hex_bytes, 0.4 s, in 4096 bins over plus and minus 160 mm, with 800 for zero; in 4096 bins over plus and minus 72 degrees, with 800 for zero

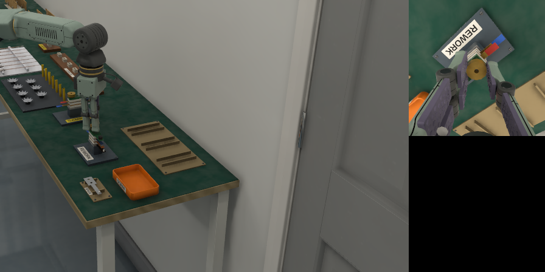R -267 770 1512, 0 100 0, 20 0 98, 22. Camera 867, 3 47 88, 100 -6 0

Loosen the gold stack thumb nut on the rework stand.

8037FE7F28077F526BDD0
